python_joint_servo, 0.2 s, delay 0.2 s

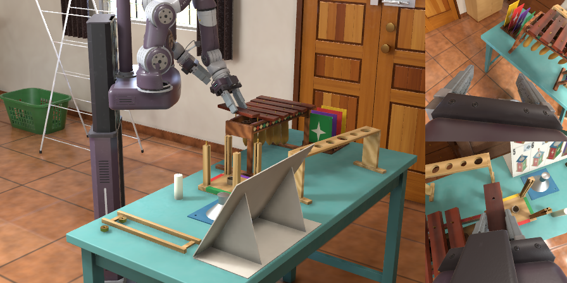R joints -23 10 32 131 82 -41 -12, 364 -214 268, 42 -52 -74, -76 -65 2, 39. L joints 73 -8 59 134 104 50 -4, 266 297 259, 75 -9 -65, -9 -100 4, 94. Torso joints 785. Base. Camera 181 -2515 926, 4 95 -32, 100 -4 0
right.servo_j([-0.408, 0.181, 0.558, 2.283, 1.433, -0.713, -0.210])
right.gripper.move(0.039)
left.servo_j([1.283, -0.139, 1.031, 2.338, 1.809, 0.878, -0.068])
left.gripper.move(0.094)
torso.move(0.785)
base.move(0.000, 0.000, 0.000)

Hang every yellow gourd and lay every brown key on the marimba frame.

right.servo_j([-0.543, 0.305, 0.554, 2.145, 1.402, -0.719, -0.226])
right.gripper.move(0.030)
left.servo_j([1.284, -0.138, 1.030, 2.338, 1.807, 0.878, -0.067])
